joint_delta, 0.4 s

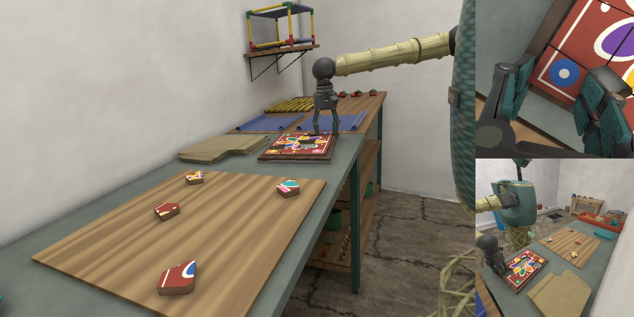R joints 117 100 56 121 82 86 -84, 480 -593 43, 1 -1 -100, 96 28 0, 57. Torso joints 610. Base. Camera 328 579 344, 41 -86 -31, -91 -38 -13

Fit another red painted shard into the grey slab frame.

R498500497499498496500488 B500500500
